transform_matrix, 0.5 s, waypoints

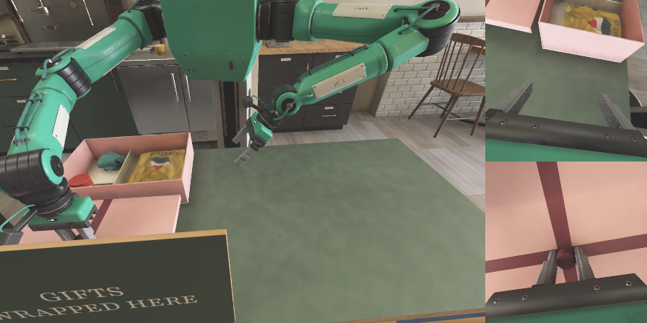R 763 -132 81, 0 0 -100, 28 -96 0, 29. L 407 155 132, 20 -63 -75, -95 -30 1, 109. Base. Camera 985 304 541, -77 -18 -61, -21 98 -2
right matrix: 0.960 0.280 0.002 0.763 0.280 -0.960 -0.004 -0.132 0.001 0.005 -1.000 0.081; gripper: 0.029
left matrix: 0.229 -0.954 0.196 0.407 -0.712 -0.301 -0.634 0.155 0.664 0.006 -0.748 0.132; gripper: 0.109
base: 0.000 0.000 0.000

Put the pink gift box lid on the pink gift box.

right matrix: 0.960 0.280 0.003 0.757 0.280 -0.960 -0.003 -0.133 0.002 0.004 -1.000 0.148; gripper: 0.000
left matrix: 0.229 -0.954 0.196 0.407 -0.713 -0.301 -0.633 0.155 0.663 0.005 -0.749 0.132
